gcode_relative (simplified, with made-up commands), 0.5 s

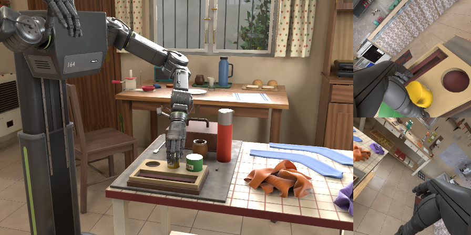R 398 -351 1284, 0 0 -100, 100 0 0, 81, tips 13 -10 103, 18 89 104, 3 90 105, -11 90 102, -24 88 86. L 484 20 863, 0 0 -100, -34 94 0, 75, tips 12 5 104, 18 -83 106, 3 -83 106, -10 -83 103, -23 -83 89. Base. Camera 1036 -952 1305, -47 84 -26, 88 48 0

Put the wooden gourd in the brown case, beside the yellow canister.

T1 G91 G1 X0.1 Y-0.3 Z-0.1
T2 G91 G1 X4.6 Y53.7 Z40.3 A0.0 B0.0 C0.0 S74.5
